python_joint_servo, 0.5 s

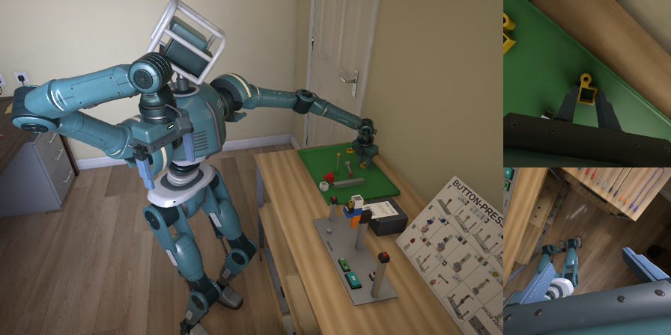R joints 2 132 26 98 -43 105 -156, 328 -351 516, 0 0 -100, 0 -100 0, 110. L joints 66 56 -92 34 -88 60 50, 476 643 20, 5 17 -98, 94 -33 -1, 29. Torso joints 424. Base. Camera 824 -741 916, -49 67 -56, 82 57 -4
right.servo_j([0.035, 2.304, 0.445, 1.712, -0.745, 1.828, -2.726])
right.gripper.move(0.110)
left.servo_j([1.144, 0.986, -1.603, 0.602, -1.529, 1.043, 0.881])
left.gripper.move(0.029)
torso.move(0.424)
base.move(0.000, 0.000, 0.000)

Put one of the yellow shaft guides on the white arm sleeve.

right.servo_j([0.036, 2.303, 0.445, 1.712, -0.746, 1.828, -2.726])
left.servo_j([1.167, 1.013, -1.608, 0.648, -1.545, 1.060, 0.903])
left.gripper.move(0.000)
